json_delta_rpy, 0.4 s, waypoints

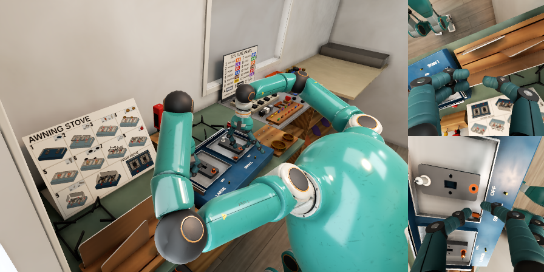R 434 10 115, -4 0 -100, -91 -42 4, 59, tips 0 -17 145, 12 16 147, -12 102 130. L 331 391 224, 0 0 -100, 25 97 0, 20, tips 0 19 129, 12 -18 131, -12 -18 131. Base. Camera -137 725 752, 62 -56 -55, -64 -76 5

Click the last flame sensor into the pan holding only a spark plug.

{"right": {"position": {"x": -6.3, "y": 8.6, "z": -0.1}, "rotation": {"roll": 0.1, "pitch": -1.1, "yaw": 17.5}, "thumb": {"thumb_x": 0.0, "thumb_y": 0.4, "thumb_z": 0.0}, "index": {"index_x": 0.0, "index_y": -0.1, "index_z": 0.0}, "middle": {"middle_x": 0.0, "middle_y": 1.3, "middle_z": -1.2}}, "left": {"position": {"x": 0.0, "y": -0.1, "z": 0.0}, "thumb": {"thumb_x": 0.0, "thumb_y": -0.2, "thumb_z": 0.0}, "index": {"index_x": 0.0, "index_y": -0.1, "index_z": -0.1}, "middle": {"middle_x": 0.0, "middle_y": -0.4, "middle_z": 0.5}}}
